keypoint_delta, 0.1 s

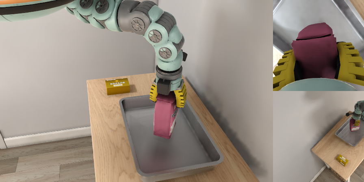R 95 428 574, 7 99 14, 92 -1 -39, 52. Camera 1486, 0 57 82, 100 -1 0

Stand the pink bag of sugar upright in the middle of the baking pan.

R501503501512500493488500503
